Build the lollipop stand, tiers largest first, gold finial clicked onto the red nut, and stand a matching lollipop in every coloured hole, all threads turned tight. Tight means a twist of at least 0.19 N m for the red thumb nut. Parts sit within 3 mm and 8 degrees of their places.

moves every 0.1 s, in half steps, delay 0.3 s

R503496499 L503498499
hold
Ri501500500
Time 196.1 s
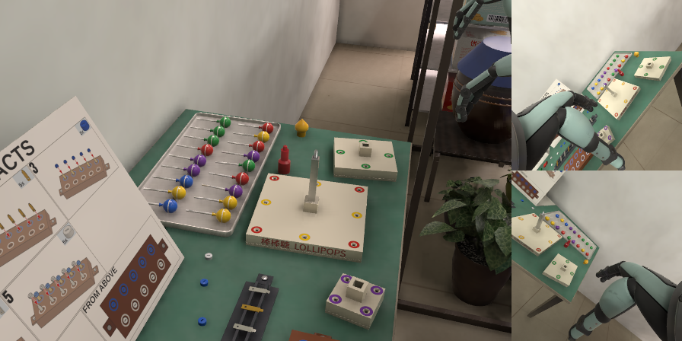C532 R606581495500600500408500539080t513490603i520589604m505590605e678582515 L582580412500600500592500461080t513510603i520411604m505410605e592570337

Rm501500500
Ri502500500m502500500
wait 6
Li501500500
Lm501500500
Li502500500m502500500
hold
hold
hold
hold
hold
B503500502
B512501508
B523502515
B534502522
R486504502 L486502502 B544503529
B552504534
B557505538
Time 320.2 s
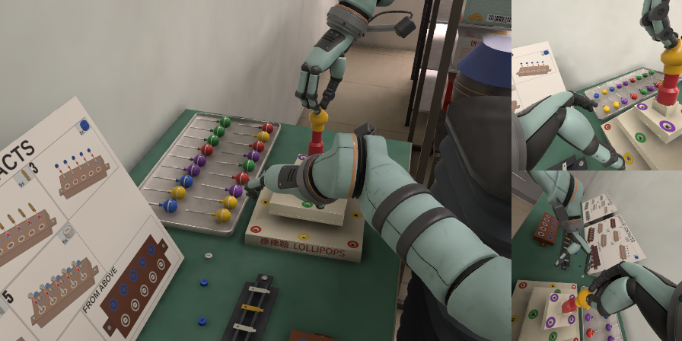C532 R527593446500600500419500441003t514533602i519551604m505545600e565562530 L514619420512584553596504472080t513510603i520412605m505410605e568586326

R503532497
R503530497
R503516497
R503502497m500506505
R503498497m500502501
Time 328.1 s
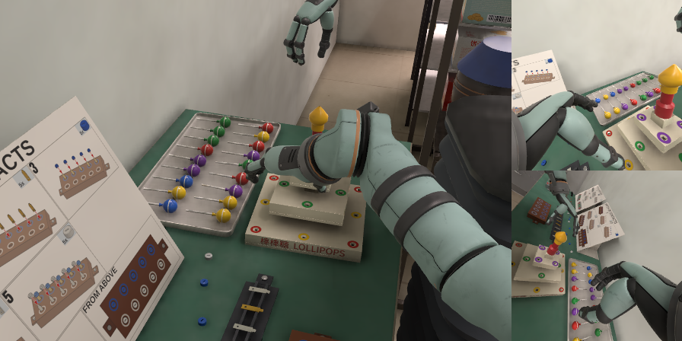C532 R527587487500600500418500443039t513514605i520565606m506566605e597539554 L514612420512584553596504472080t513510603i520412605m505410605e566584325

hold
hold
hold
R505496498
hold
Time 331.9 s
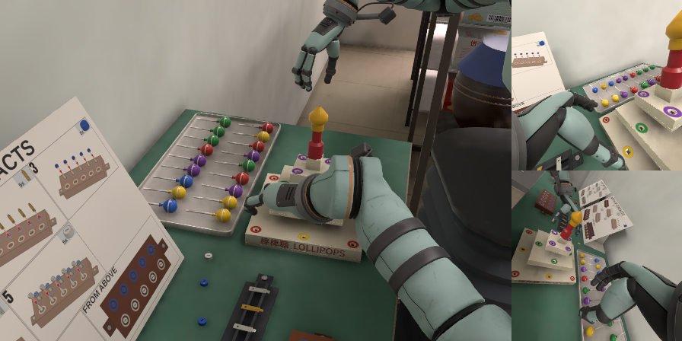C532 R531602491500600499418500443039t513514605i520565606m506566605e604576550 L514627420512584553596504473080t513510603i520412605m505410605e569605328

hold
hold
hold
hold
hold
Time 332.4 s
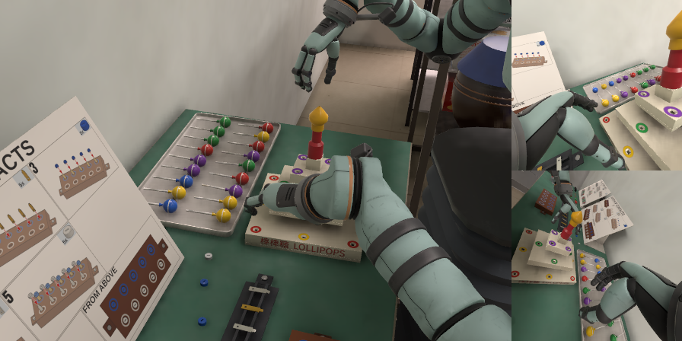C532 R531602491500600500418500443039t513514605i520565606m506566605e602597536 L514627420512584553596504473080t513510603i520412605m505410605e569605328

hold
R481498474503496499500t500503500i500497500m500496500e462504492
R458498446503492497500t500505500m499498500e423502481
R442496428503492497500t500503500e404498470
R436496418503490497500t500503500i499498500m500498500e399496457
R435496416503488497500t500499500i499500500e399494446
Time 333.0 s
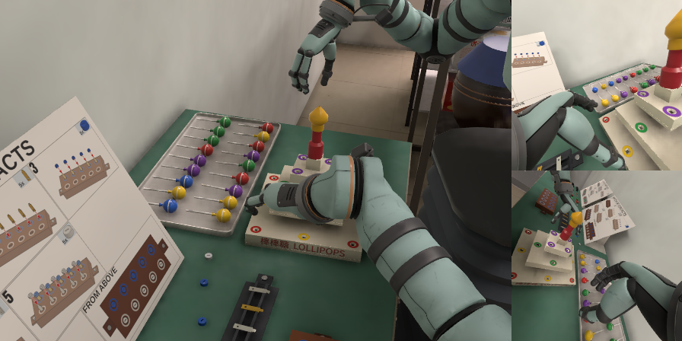C532 R526602485502600501420502440034t513516605i520562606m506563605e593597534 L514627420512584553596504473080t513510603i520412605m505410605e569606328

R433496415503490497500t500499500e404492439
R433498415503490497500t500499500e413490430
R435504416503488497500e423492424
R436516418503488497500i501500500e437496421
R439530422503490497500e450498421
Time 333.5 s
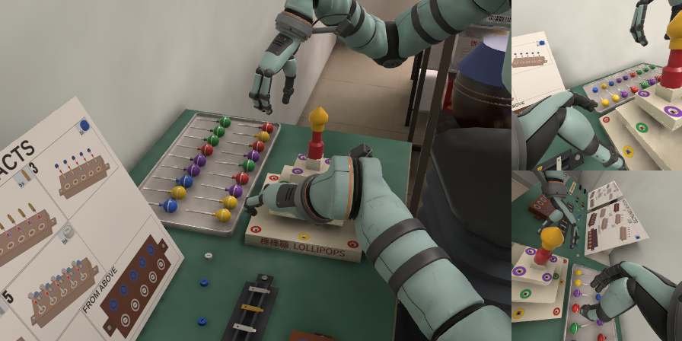C532 R509603465505600505425508434032t513517605i519562606m506561605e571595523 L514627420512584553596504473080t513510603i520412605m505410605e569606328

R447550432503490497500e469504427
R459572444503488499500e487512437
R474588464503488499500e502520452
R487596481503490499500
R496590494503492499500
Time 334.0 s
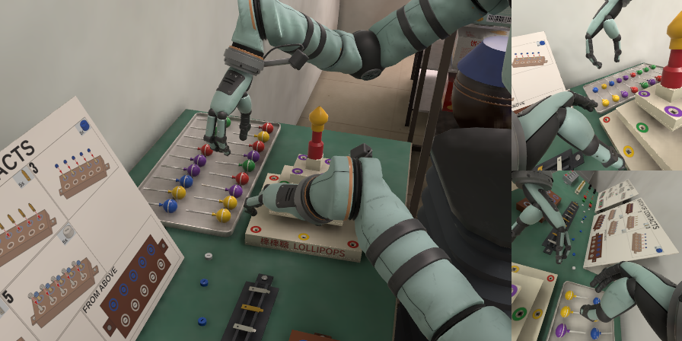C532 R491615444509599511434514426032t513517605i520562606m506561605e554594499 L514627420512584553596504473080t513510603i520412605m505410605e569606328

R500576500503494499500
R502544501500496500500
hold
hold
hold
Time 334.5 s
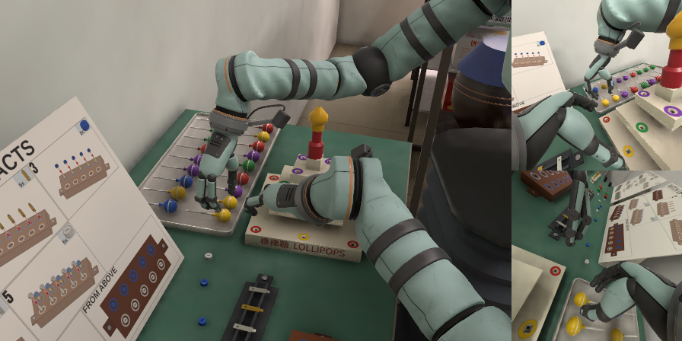C532 R488636441511598514440518422032t513517605i520562606m506561605e556598494 L514627420512584553596504473080t513510603i520412605m505410605e569606328

hold
hold
hold
R501498503
hold
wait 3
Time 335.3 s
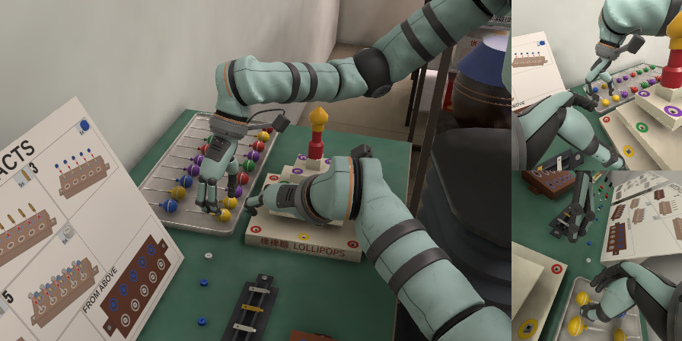C532 R488636442510599514440517422032t513517605i520562606m506561605e557599494 L514627420512584553596504473080t513510603i520412605m505410605e569606328

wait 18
R503510499
R503524499500498500500
R504526500
R503520499t500503500i500496500m500497500
R502512501t500505500i500494500m500495500
R502504501t500505500i500494500m500495500
Rt500505500i500493500m500495500
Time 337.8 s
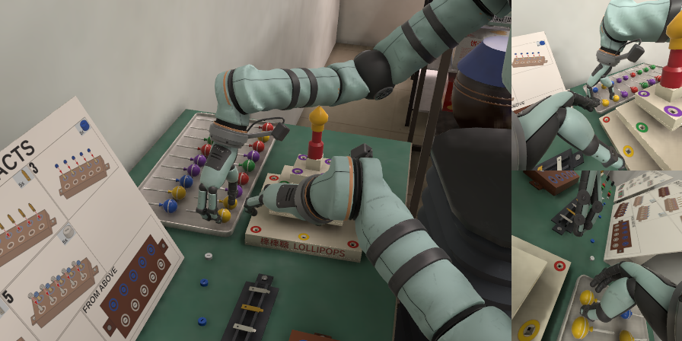C532 R489641441511598514441517421032t513517605i520562606m506561605e558600493 L514627420512584553596504473080t513510603i520412605m505410605e569606328

Rt500505500m500495500
Rt500501500i499498500m500499500
Rt501506498i499497499m500498499
Rt501512497i499495498m500496498
Rt501514496i499494498m499495498
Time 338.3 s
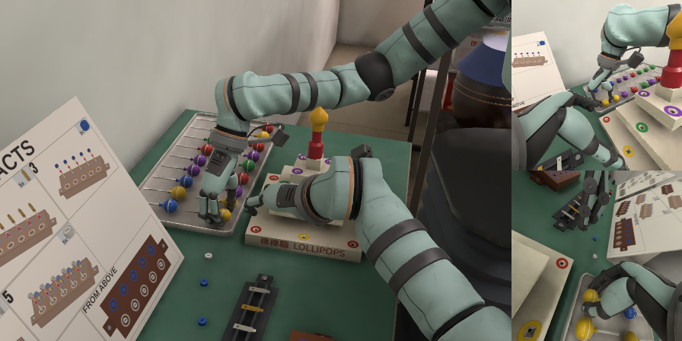C532 R489643441510598514441517421020t513522605i521554606m506555605e558600493 L514627420512584553596504473080t513510603i520412605m505410605e569606328

Ri499494498
Rt501514496i499492498m500493498 L502496501t500497501i500501500m500501500
R503480503 L501490507496510505500t500488502i500507501m500507500
R506456507500500496500 L502482516487522509500t500484501i500511500m500512500
R508440517498496486500 L500478520482528511500t500487500i500508499m500512500
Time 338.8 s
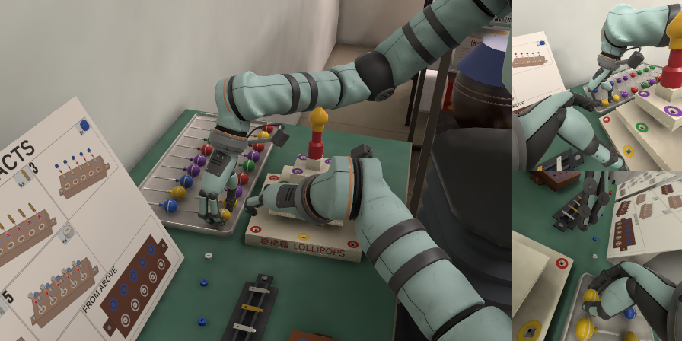C532 R489643441510598514441517421018t513523604i520553606m505555605e558600493 L514627420512584553596504473080t513510603i520412605m505410605e569606328

R512436527495494476500 L500478520481530513500t500490500m500512500
R517436536494492469500 L502478521481530513500t500489500i500506499m500512500
R520436539493492466500 L503476519481530513500t500493500i500511500m500512500
R521438540493492466500 L503476519481532513500t500494500i500512500m500507500
R522440543494492464500 L502478521482530511500t500496500i500505500m500505500
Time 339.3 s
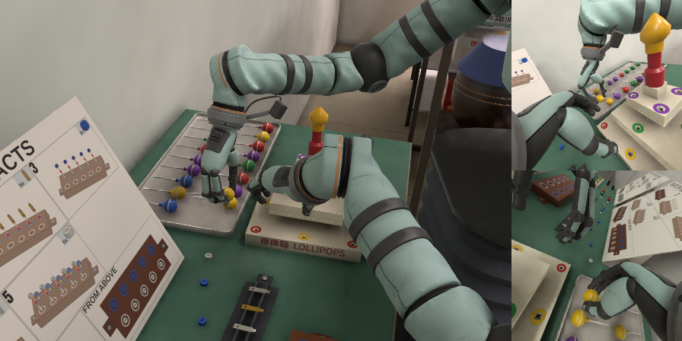C532 R490632445520597512445521419017t513523604i521553606m506554605e555596496 L514623423513591540588508454056t513494604i520425605m505425605e559600329

R522440545492492464500 L502478521483530512500i500504500m500503500
R522442545491492465500 L502476521483530514500i500502500
R522444543493492466500 L504478520481530513500t500501500i500501500
R521448540494492469500 L504478520482530511500t500497500i500501500m500502500
R516464527496496479500 L503478519482530511500t500499500m500501500
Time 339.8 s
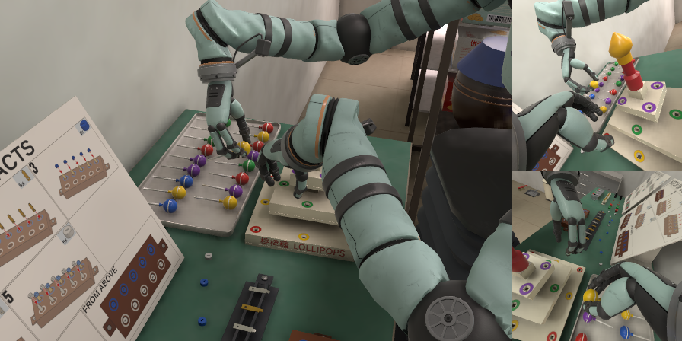C532 R497615456549587509460531414017t513523604i521553606m506554605e548584504 L514618428510598520570507429035t513484605i520436605m505437605e547591333

R508484510 L503478519481530513500
R504494502 L503478519483530514500
L504478520483530514500
L504478520482530511500
L503480519482530511500
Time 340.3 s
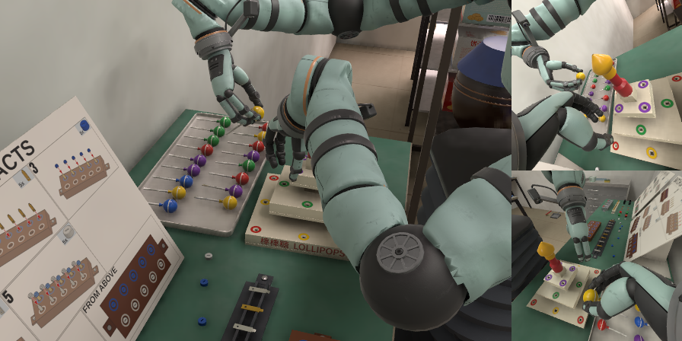C532 R501605464566575508471534411017t513523604i521553606m506554605e544575509 L514613433500600500546500411031t513483605i520438605m505439605e536582341

L503480519481530513500
L504480520481530513500
R503496499 L504480520483530514500
L505480518483530514500
L505480518482528511500
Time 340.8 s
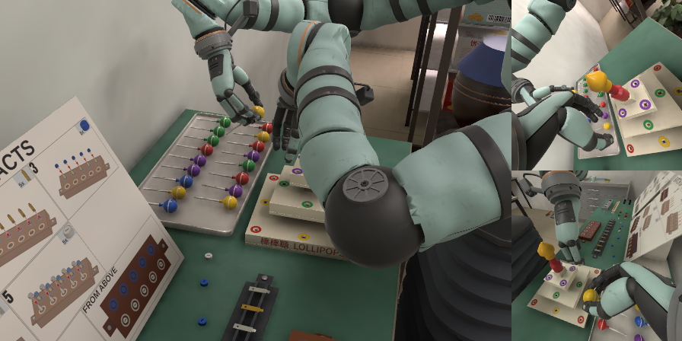C532 R501605464566575508471535411017t513523604i521553606m506554605e544575509 L514607439483597483516485402031t513483605i520438605m505439605e528571352

Rt503514496m499493497 L504482520481530513500
L504482520483530514500
L504482520483530512500e494482537
L503482519481530513500e495482540
L503482519481530513500
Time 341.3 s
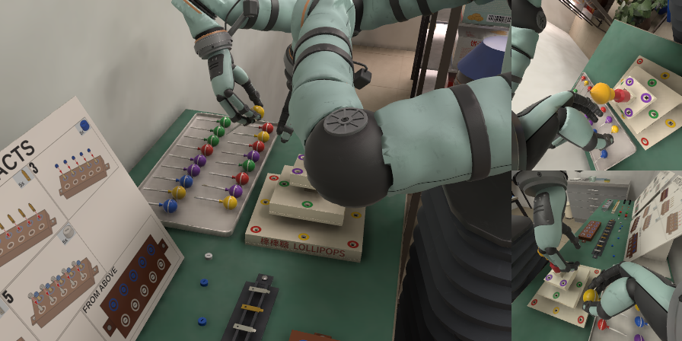C532 R501605464566575508471535411017t513523604i521553606m506554605e544575509 L514603443466591474493470405031t513483605i520438605m505439605e525564361

L504484520481530513500
L506486520483530514500
L504488520483528512500
Rt500514496 L503488519482528511500
L504490520481530513500
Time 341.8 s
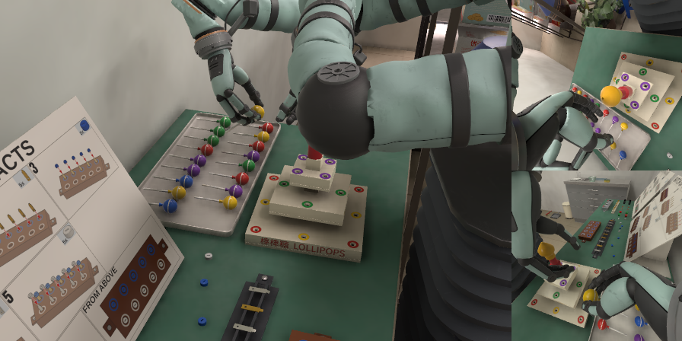C532 R501605464566575508471535411017t514523604i521553606m505554605e544575509 L514599449447580472471452417031t513483605i520438605m505439605e523557371

L505494522483530514500
L504500521483530514500
L503504519481530513500
L503506519483530514500
L503510519483530512500
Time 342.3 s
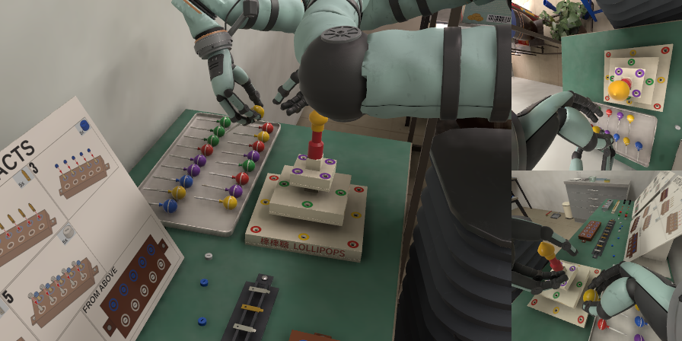C532 R501605464566575508471535411017t513523604i521553606m505554605e544575509 L514597456429566477457433440031t513483605i520438605m505439605e525552384

L502512516482530511500
L498514514481530513500
L492514512483530514500
L486514507485526513500
L490510502490518507500
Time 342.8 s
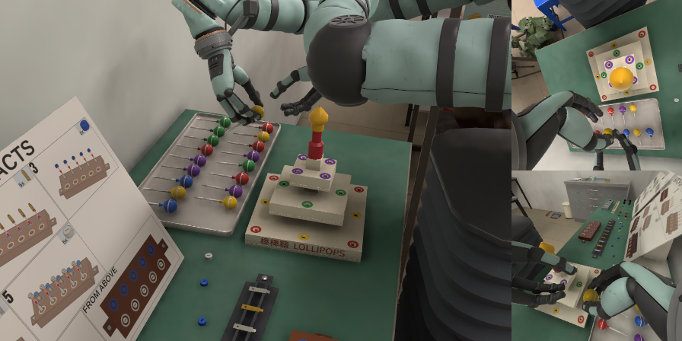C532 R501605464566575508471535411017t513523604i521553606m505554605e544575509 L513600462416553489452418467031t513483605i520438605m505439605e528553391

L496502498
hold
hold
hold
hold
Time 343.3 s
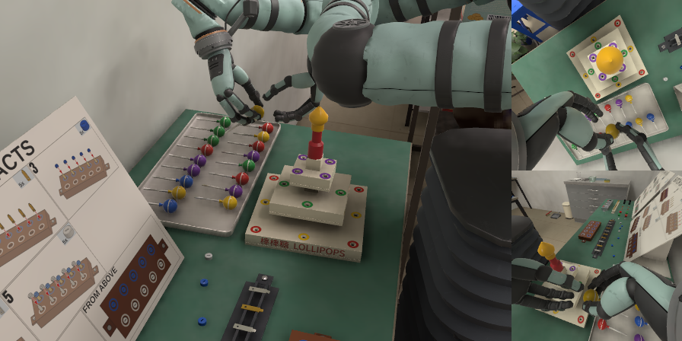C532 R501605464566575508471534411017t513523604i521553606m505554605e544575509 L510603464412547499454413483031t513483605i520438605m505439605e529555393

hold
R504498495
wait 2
L490502498
L479510497499502502500
L477510496
L482506496t500497500i500503500m500503500
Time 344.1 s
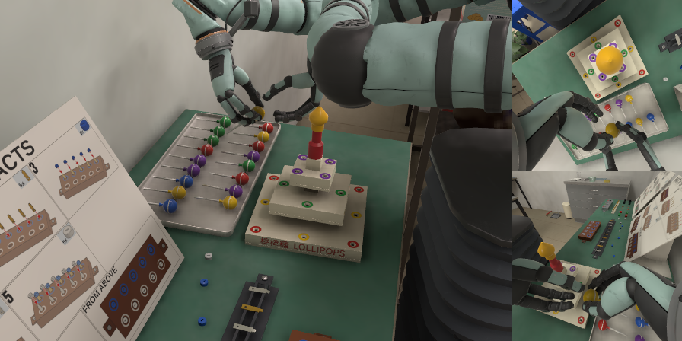C532 R502605464566575508471534411017t513523604i521553606m505554605e544575509 L510603464412547499454413483031t513483605i520438605m505439605e529555393

L488504497502500501500t500495500i500508500m500505500
Lt500495500i500505500m500505500
Lt500495500i500505500m500505500
Lt499500500i500504500m500505500
Lt500495498i500502499m500502499
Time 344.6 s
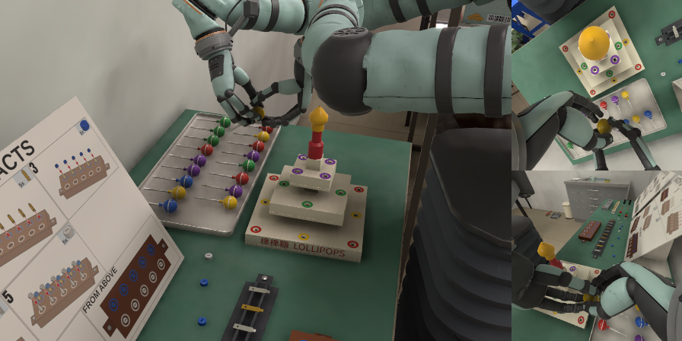C532 R502605464566575508471534411017t513523604i521553606m505554605e544575509 L505606464411546499455412484026t513481605i520442605m505441605e529557392

Rt501510497i499494498m500495498 Lt501489497i500504498m500502498
Rt500504499i500498499m500498499 Lt501485496i499505498m500504498
Rt500499500i500501500m500501500 Lt501489498m500503499
Rt500499500i500502500m500501500 Lt501492498i499504499m500502499
R499492497503500499500t500499500i500502500m500502500
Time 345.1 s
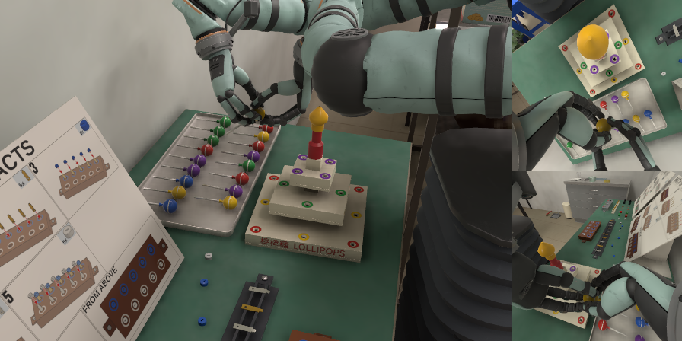C532 R502605464566575508471535411018t513522604i521553606m505554605e545575509 L505606464411546499455412483018t512477604i520446605m505446605e529557392

R489480495t500498500i500502500m500502500
R475470497501502503500t500495500i500507500m500505500 L502496496501498498500
R466484513502506510500t500496500m500505500 L510492492503492493500
R464508532506510516500i499505500e500504491 L517490488508486488500
R466530546507516523500 L515494487509480484500e499508488
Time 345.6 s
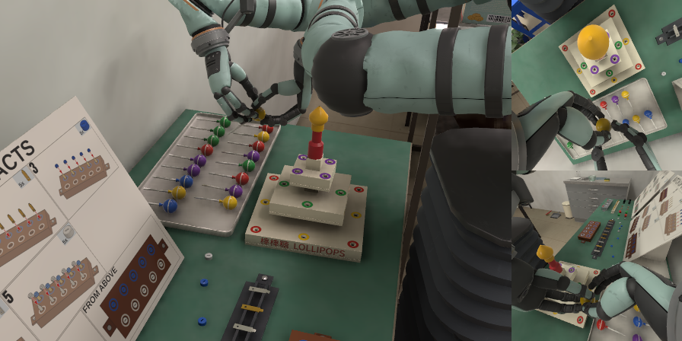C532 R500603464566574508471535411023t512520604i521556606m505557605e543573508 L505606464411546499455413483018t512477604i520445605m505446605e529557392

R469544554509518528500 L508498486511474481500
R472550558512520532500 L504500486512472479500
R472554558512520532500 L500502485512472479500
R472554558512520532500 L500502485513474480500
R473554556512520532500 L498504484513474480500
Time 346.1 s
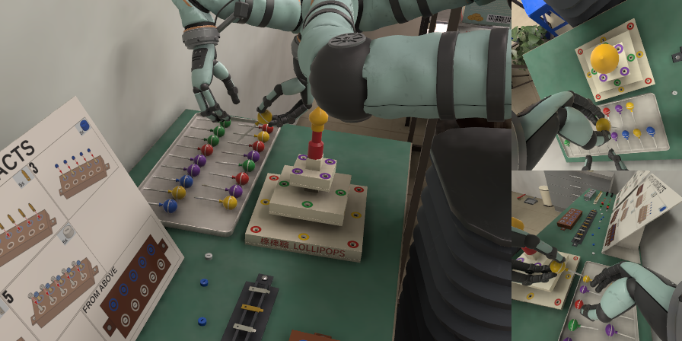C532 R488611477549587505450533420032t512517604i520562606m505562605e546577510 L507606461422561487446423466018t512477604i520445605m505446604e528558389

R475556555512520532500 L498504484512472479500
R476558553512520532500 L500504485512472479500
R480560544511518529500 L500504485513474480500
R486556531509514524500 L498504484513474480500
R495534515505508513500 L498504484512474479500
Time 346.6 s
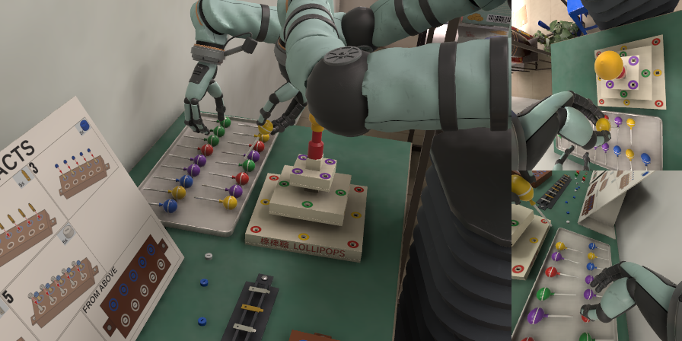C532 R479628493524597508428523434032t512517604i520562606m505562605e556587515 L507608457441577476444440443018t512477604i520445605m505446604e527560384

R501508503502502505500 L498506484512474479500t502493498
R503498499 L498508484512474479500
L499508487513474480500
L499508487513474480500
L499508488512474479500t501491498i499506499
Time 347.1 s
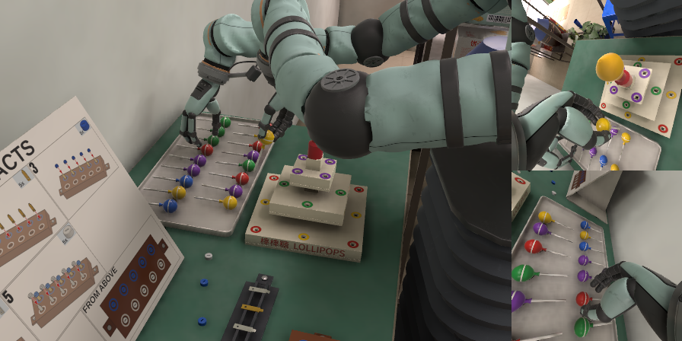C532 R477636497514598510422518440032t512517604i520562606m505562605e560591515 L507610453462589474450457425019t513477604i520445605m505446604e526563379

L498512490511474481500
L498514490511474481500
L500516491510476483500t501491498m500503499
L501520494508482486500
L502512496505490494500t501490498i500507498
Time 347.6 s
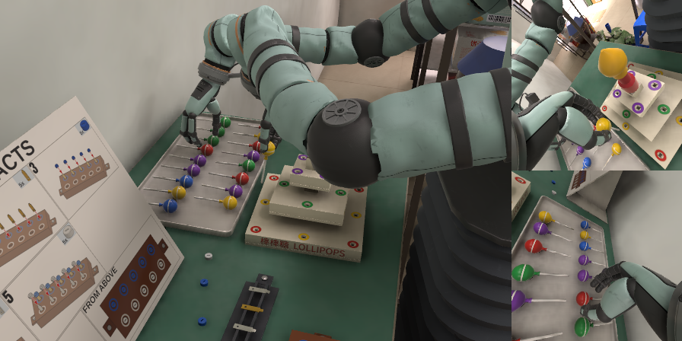C532 R477636497514598511422518440032t512517604i520562606m505562605e560592515 L507614451487597478465475410018t513477604i520445605m505446604e527568373

Lm500504500
Lt501489497i499508498m500504499
Lt501488497m500505499
hold
hold
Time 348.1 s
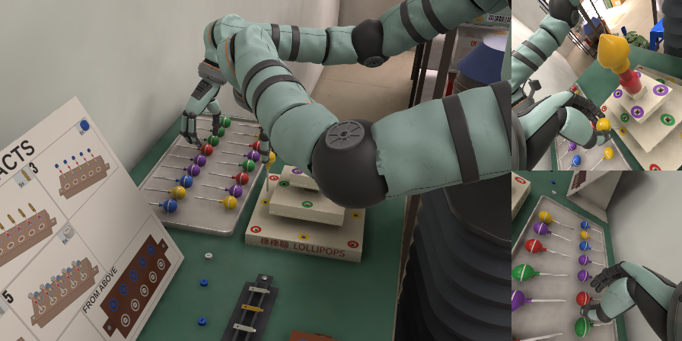C532 R477636497514598511422518440032t512517604i520562606m505562605e560592515 L507618450498598482473482405018t513477604i520446605m505446605e528573370

hold
hold
R502510496500498500500 L498508499
R502524496501496503500 L496518500501502498500
R503526499 L498520499
R503522499t500504500i500496500m500497500 L501520498502500501500
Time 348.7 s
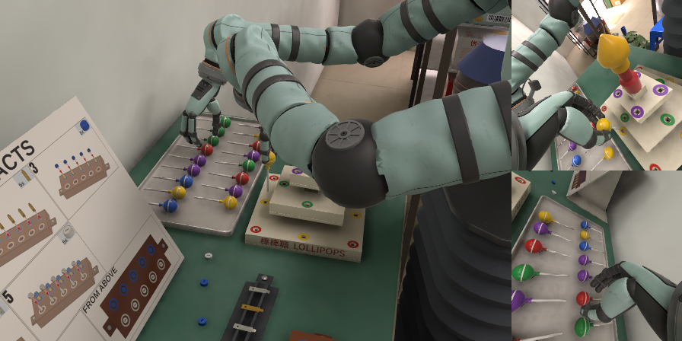C532 R477636497514598511422518440032t512517604i520562606m505562605e560592515 L507618450498598482473482405018t513477604i520446605m505447605e528573370

R503512497500500500500t500506500i500494500m500495500 L501518498
R503502497i500494500m500495500 L502514496
R501498498t500505500i500493500m500495500 L503508497
Rt500504500m500495500
Rt500502499i500498499m500499499
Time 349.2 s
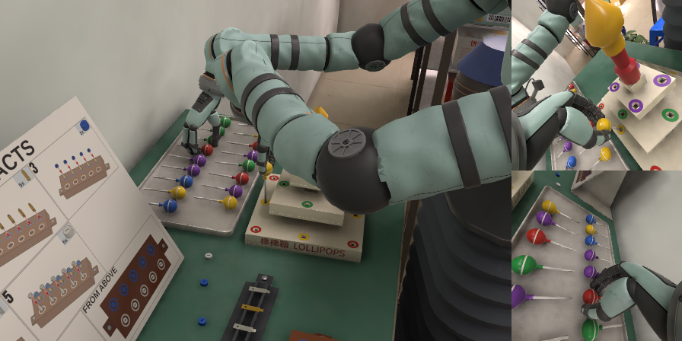C532 R477643497513598511423517439026t512520604i520559606m505559605e560593514 L506624451498598483473483405018t513477604i520446605m505447605e530576371

Rt501507498i499497499m500498499
Rt501513496i499495498m500496498 L501498498
Rt501514496i499494498m500495498 L501508498
R503496497i499492498m500493498 L503516499t500491498i499506498m500503499
L503510497t500497499i500502499m500501499
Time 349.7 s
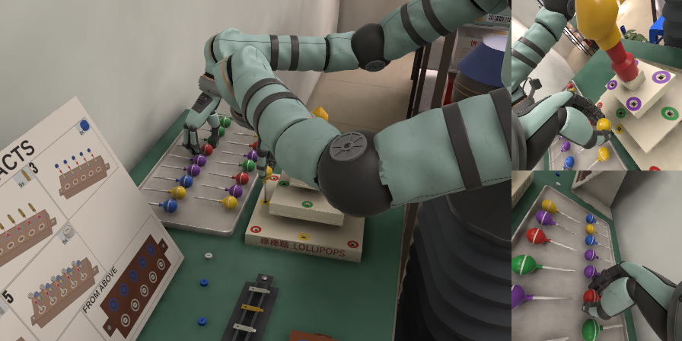C532 R477643497513599511423517439020t512522604i520554606m505555605e560593513 L506626450498598483473483405018t513477604i520446605m505447605e530576371

L502502496t500501500i500499500m500499500
L501498498500502500500t500501500i500498500m500499500
L503492499t500501500i500498500m500498500
L504474502499504502500t500502500i500497500m500497500
L504456506499506506500t500505500i500494500m500493500
